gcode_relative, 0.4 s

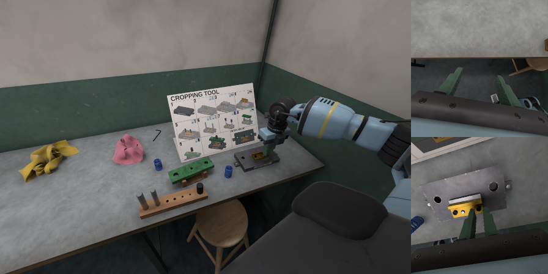R 448 -532 68, -1 0 -100, -22 -98 0, 16. L 461 330 146, 42 -20 -89, -44 -90 0, 68. Base. Head -32 39. Camera 176 -45 546, 66 -41 -63, -53 -85 0

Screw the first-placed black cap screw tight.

T1 G91 G1 X0.7 Y-0.4 Z-7.6
